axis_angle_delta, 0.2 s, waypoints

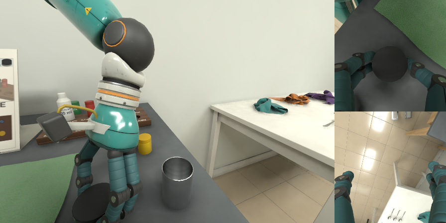R 394 -195 1211, 0 0 -100, 0 100 0, 126, tips 0 -75 146, 12 74 147, -12 74 147. L 192 238 883, -39 -9 -92, -22 98 0, 51, tips 0 34 146, 12 -33 147, -12 -34 147. Base. Head 46 21. Camera 173 67 1078, 65 67 -35, 72 -70 0

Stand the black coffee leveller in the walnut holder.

left gripper: 3.5; thumb: 0.0 -2.2 -0.6; index: 0.0 1.6 -0.4; middle: 0.0 1.7 -0.4
base: 0.0 0.0 0.0
